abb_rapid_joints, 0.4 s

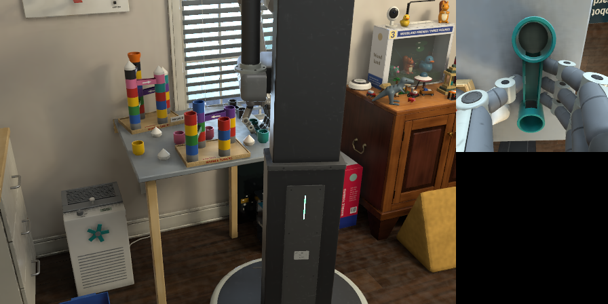R joints -23 65 -15 106 51 19 35, 525 82 755, 0 0 -100, 23 -97 0, 23, tips 0 -24 175, 30 22 178, 0 22 178, -30 23 178. Torso joints 892. Base. Camera -1356 247 1526, 91 -2 -42, -2 -100 -1
MoveAbsJ [-23.1,65.5,-14.5,106.0,50.8,18.5,34.6], vmax, fine, tool0;
g_MoveTo 23.1;
Set_thumb [0.0,-24.1,175.2];
Set_index [30.3,21.7,177.7];
Set_middle [0.0,22.3,177.9];
Set_ring [-30.3,23.3,177.9];
Set_torso [892.2];
Set_base [0.0,0.0,0.0];

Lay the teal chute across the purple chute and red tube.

MoveAbsJ [-24.9,61.0,-16.5,109.0,48.0,20.9,34.2], vmax, fine, tool0;
g_MoveTo 8.1;
Set_thumb [0.0,-17.1,173.2];
Set_index [30.3,16.9,176.4];
Set_middle [0.0,18.2,176.6];
Set_ring [-30.3,19.6,177.0];
